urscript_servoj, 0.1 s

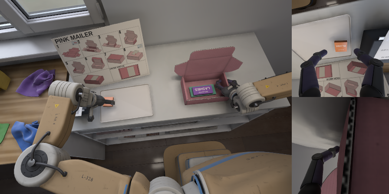R joints 81 0 -117 93 -75 -65 97, 488 -100 783, 80 -4 -60, -2 99 -10, 3, tips 0 -8 145, 0 12 144. L joints 103 74 -106 90 -70 1 9, 412 524 850, 26 -3 -97, 11 99 0, 72, tips 0 45 146, 0 -44 147. Torso joints 439. Base. Camera 108 282 1559, 40 4 -91, -9 -99 -8
servoj([1.4217, 0.0008, -2.0435, 1.6283, -1.3025, -1.1374, 1.6864]) # right
rq_move(249) # right
set_thumb([0.000, -0.008, 0.145]) # right
set_index([0.000, 0.012, 0.144]) # right
servoj([1.8059, 1.2956, -1.8547, 1.5623, -1.2143, 0.0138, 0.1558]) # left
rq_move(109) # left
set_thumb([0.000, 0.045, 0.146]) # left
set_index([0.000, -0.044, 0.147]) # left
set_torso([0.439])
set_base([0.000, 0.000, 0.0000])

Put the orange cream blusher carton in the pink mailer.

servoj([1.3907, -0.0227, -2.0656, 1.5883, -1.3068, -1.1824, 1.7056]) # right
rq_move(255) # right
set_thumb([0.000, 0.011, 0.135]) # right
set_index([0.000, -0.014, 0.131]) # right
servoj([1.8069, 1.2930, -1.8529, 1.5656, -1.2172, 0.0127, 0.1608]) # left
rq_move(108) # left
set_thumb([0.000, 0.044, 0.146]) # left
